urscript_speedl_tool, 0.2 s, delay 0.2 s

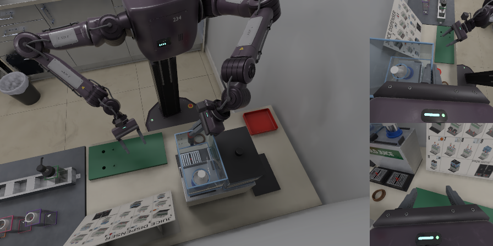R -247 880 347, 42 66 -63, -83 0 -55, 74. L 13 656 311, -60 79 -15, -23 1 97, 3. Base. Camera 1068, -2 88 47, 100 2 0

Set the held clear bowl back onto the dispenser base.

speedl(in_tool([0.000, 0.000, 0.000, 0.00, 0.00, 0.00]), a=5) # right
rq_move(83) # right
speedl(in_tool([-0.070, 0.001, 0.081, 0.00, 0.00, 0.00]), a=5) # left
rq_move(255) # left
set_base([0.000, 0.000, 0.00])
